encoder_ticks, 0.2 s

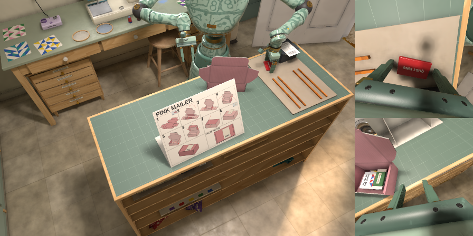R joints 63 38 -78 123 53 -88 87, 480 -72 130, 61 27 -74, 40 -92 -1, 45. L joints -9 61 -4 123 90 -108 -6, 306 389 21, 0 0 -100, -95 -33 0, 102. Torso joints 348. Base. Camera 1644 224 1220, -56 -18 -81, -26 96 -4
2770,2475,1156,3449,2652,1050,3037,45,1942,2747,1998,3449,3069,825,1980,102,348,0,0,2048

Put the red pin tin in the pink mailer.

2770,2475,1156,3449,2653,1049,3037,45,1948,2745,1991,3443,3071,822,1979,98,348,0,0,2048
